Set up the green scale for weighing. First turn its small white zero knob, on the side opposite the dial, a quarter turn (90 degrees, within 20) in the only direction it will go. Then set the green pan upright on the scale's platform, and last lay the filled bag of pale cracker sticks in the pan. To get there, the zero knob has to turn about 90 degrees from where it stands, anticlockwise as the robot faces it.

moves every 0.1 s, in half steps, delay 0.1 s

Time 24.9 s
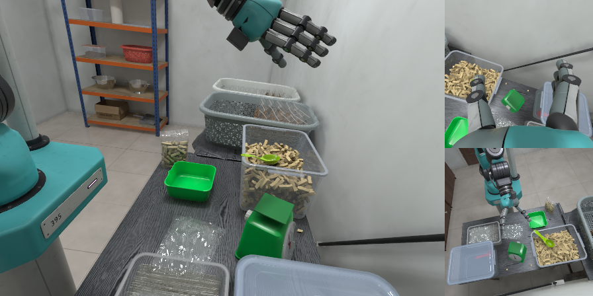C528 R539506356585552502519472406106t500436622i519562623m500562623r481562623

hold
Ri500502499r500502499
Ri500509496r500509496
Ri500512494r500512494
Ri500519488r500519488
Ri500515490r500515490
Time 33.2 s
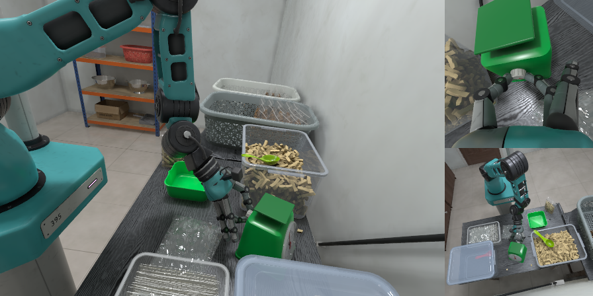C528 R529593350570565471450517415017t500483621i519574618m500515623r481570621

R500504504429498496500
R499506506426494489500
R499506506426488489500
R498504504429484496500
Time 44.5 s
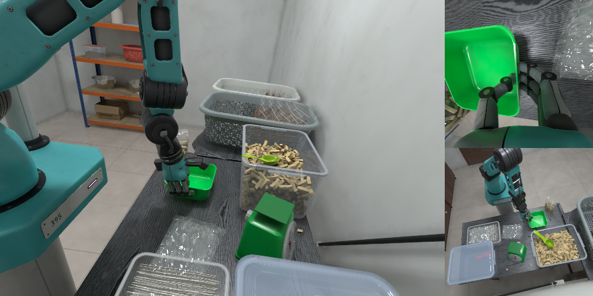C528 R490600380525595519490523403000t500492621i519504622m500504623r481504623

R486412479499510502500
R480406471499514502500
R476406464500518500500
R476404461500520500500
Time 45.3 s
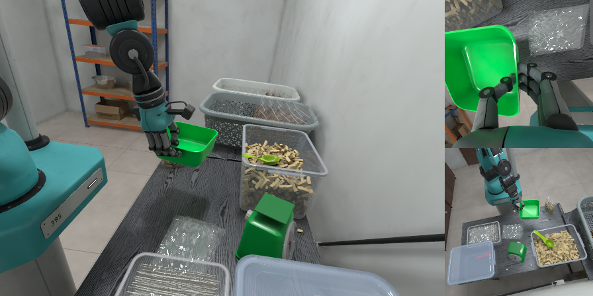C528 R482560365529595513467522408000t500492621i519504622m500504623r481504623

R566482438500512500500
R585504437499508502500
R587512441500506500500
R589514442500506500500
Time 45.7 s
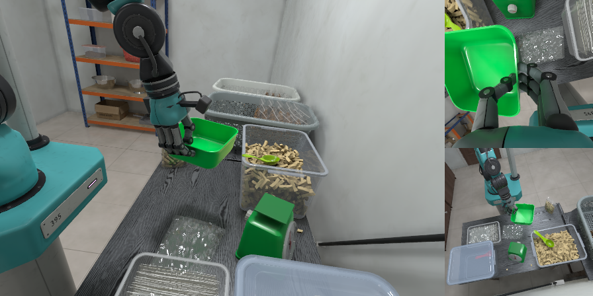C528 R499557350530595510459522412000t500492621i519504622m500504623r481504623

R589514442500506500500
R589514442500506500500
R586514442501506498500
R577512447501506498500
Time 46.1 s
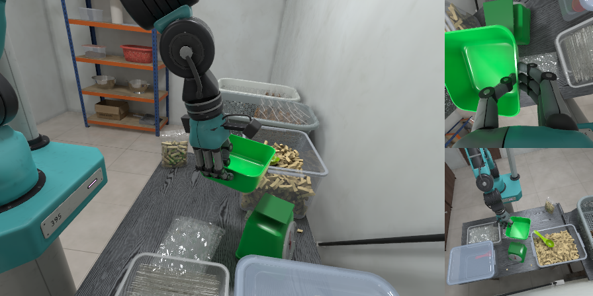C528 R517560338530595509455522413000t500492621i519504622m500504623r481504623

R569510453498506499500
R554508464
R539506476501502498500
R518502487
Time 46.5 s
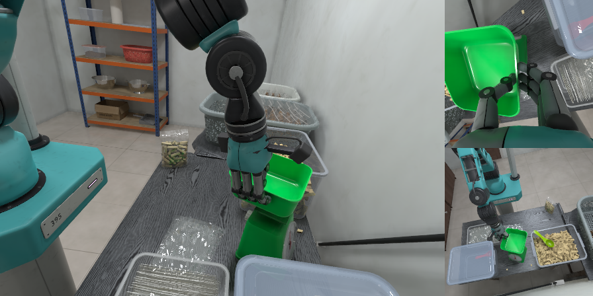C528 R530562329530595508452522415000t500492621i519504622m500504623r481504623

R506502497
R500500500
hold
hold
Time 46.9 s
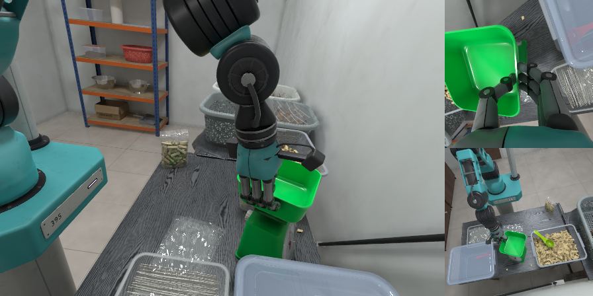C528 R532562328531595508452523415000t500492621i519504622m500504623r481504623

hold
hold
Ri500492496r500489494
hold
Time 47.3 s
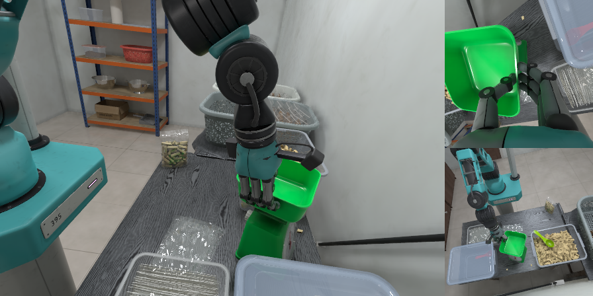C528 R532562328531595508452523415000t500492621i519504622m500504623r481504623

R500500500
R501508498496500498500
R501518498495500497500
R500526500496498495500
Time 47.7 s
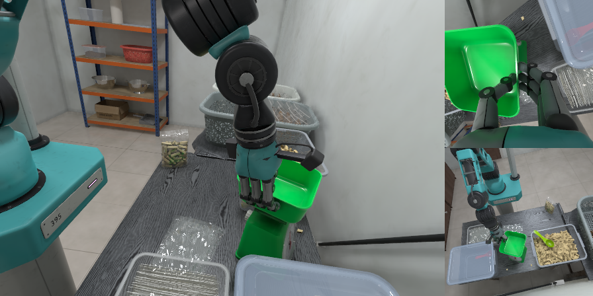C528 R532564328532595506453521415000t500492621i519504622m500504623r481504622

R498528499499500493500
R498524499
R500516500501500498500
R504508502
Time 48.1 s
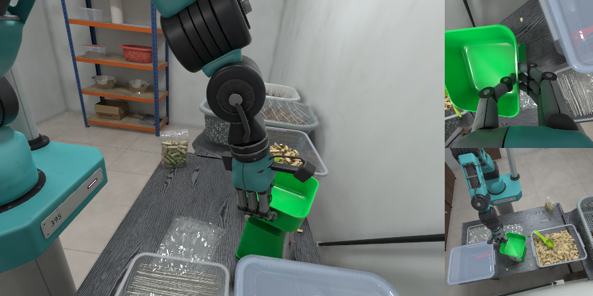C528 R532569328535594506453523414000t500492621i519504622m500504623r481504622

R506502501
R511500501499500502500
R512500502500500504500
R508498502499500506500
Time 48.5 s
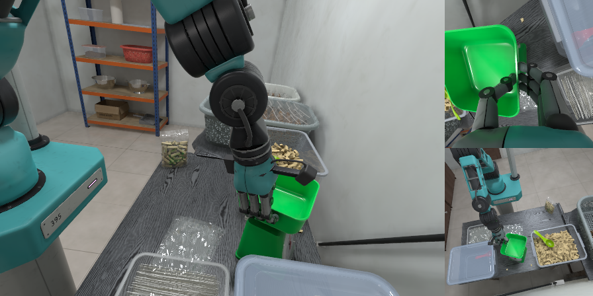C528 R533570328534594506453522414000t500492621i519504622m500504623r481504622

R502498501499500506500
R500498500500500504500
hold
hold
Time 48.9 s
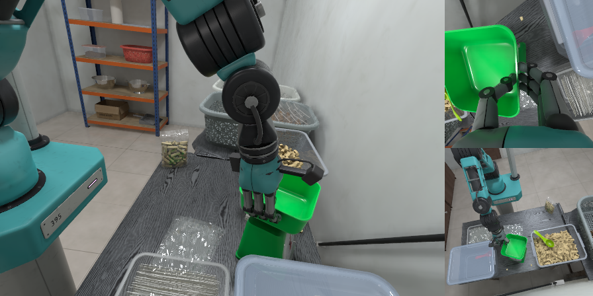C528 R534569328530595505453520414000t500492621i519504622m500504623r481504622

hold
hold
hold
hold
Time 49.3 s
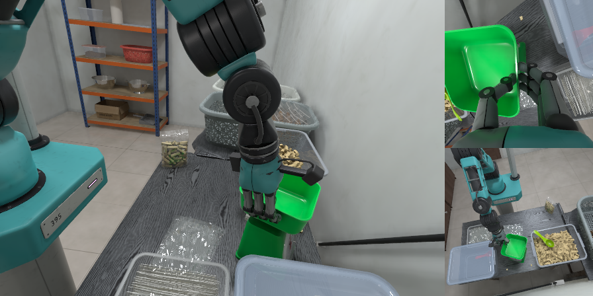C528 R534569328530595505453520414000t500492621i519504622m500504623r481504622

Rt500519490i500491496m500488494r500490496
Rt500515492i500493496m500490495r500492496
Rt500506498i500497499m500496499r500497499
Rt500499500i500501500m500501500r500500499
